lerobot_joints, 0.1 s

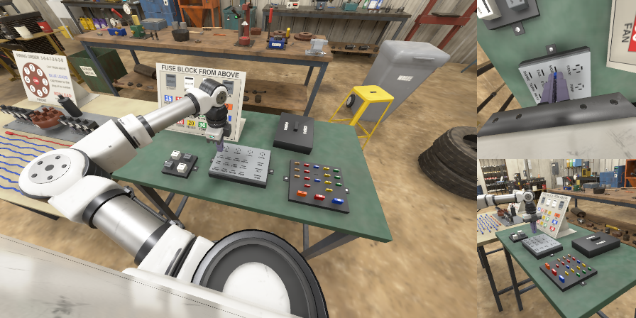R joints -82 100 85 113 79 91 59, 651 187 89, 0 0 -100, 100 -1 0, 4. Torso joints 635. Base. Camera 245 18 542, 62 15 -77, 23 -97 0
{"j1.pos": -81.6, "j2.pos": 99.5, "j3.pos": 84.7, "j4.pos": 112.6, "j5.pos": 79.2, "j6.pos": 91.2, "j7.pos": 59.1, "grip.pos": 4, "t1.pos": 634.9, "forward.pos": 0.0, "left.pos": 0.0, "turn_left.pos": 0.0}

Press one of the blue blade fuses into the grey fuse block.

{"j1.pos": -81.6, "j2.pos": 99.5, "j3.pos": 84.7, "j4.pos": 112.7, "j5.pos": 79.3, "j6.pos": 91.1, "j7.pos": 58.9, "grip.pos": 0, "t1.pos": 634.9, "forward.pos": 0.0, "left.pos": 0.0, "turn_left.pos": 0.0}
